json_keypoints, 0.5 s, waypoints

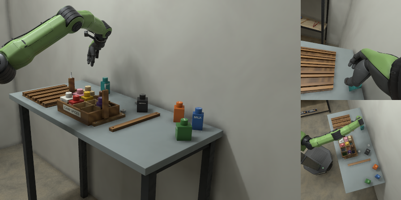R 579 -431 188, -7 15 -99, 95 33 -1, 40, tips 15 19 125, 24 74 126, 6 74 126, -10 40 66. Base. Camera -1134 -735 557, 95 -1 -32, 0 -100 4
{"arm": {"points": [587.3, -449.8, 306.3, 551.1, -441.2, 188.4, 607.6, -421.7, 187.6], "thumb": [15.0, 19.4, 124.5], "index": [23.9, 74.1, 125.7], "middle": [6.3, 74.2, 125.6], "ring": [-9.9, 40.2, 66.0]}, "base": [0.0, 0.0, 0.000]}

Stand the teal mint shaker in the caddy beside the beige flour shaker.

{"arm": {"points": [619.4, -493.7, 291.1, 587.3, -489.2, 171.8, 646.7, -481.5, 171.1], "thumb": [15.1, 19.2, 124.5], "ring": [-9.9, 39.8, 66.0]}, "base": [-0.2, 0.0, 0.000]}
